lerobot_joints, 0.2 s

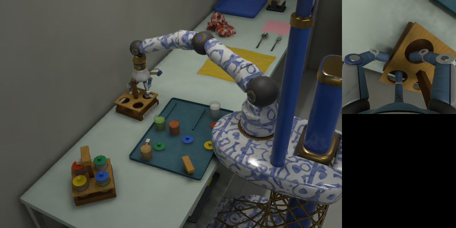R joints -150 -76 -125 52 -55 73 -76, 678 -102 873, 0 2 -100, 5 100 2, 48, tips 0 -32 132, 28 16 133, -28 16 133. Torso joints 576. Base. Camera -220 1063 1927, 42 -65 -63, -87 -49 -7
{"j1.pos": -149.6, "j2.pos": -75.9, "j3.pos": -125.0, "j4.pos": 51.8, "j5.pos": -55.0, "j6.pos": 72.9, "j7.pos": -75.6, "grip.pos": 34, "thumb_x.pos": 0.0, "thumb_y.pos": -31.8, "thumb_z.pos": 132.1, "index_x.pos": 27.7, "index_y.pos": 15.8, "index_z.pos": 132.8, "middle_x.pos": -27.9, "middle_y.pos": 15.6, "middle_z.pos": 132.9, "t1.pos": 575.8, "forward.pos": 0.0, "left.pos": 0.0, "turn_left.pos": 0.0}

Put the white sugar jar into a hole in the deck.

{"j1.pos": -149.5, "j2.pos": -74.3, "j3.pos": -124.1, "j4.pos": 51.6, "j5.pos": -54.5, "j6.pos": 74.7, "j7.pos": -75.8, "grip.pos": 33, "thumb_x.pos": 0.0, "thumb_y.pos": -31.7, "thumb_z.pos": 131.8, "index_x.pos": 27.7, "index_y.pos": 15.7, "index_z.pos": 132.9, "middle_x.pos": -27.8, "middle_y.pos": 15.4, "middle_z.pos": 133.0, "t1.pos": 575.8, "forward.pos": 0.0, "left.pos": 0.0, "turn_left.pos": 0.0}
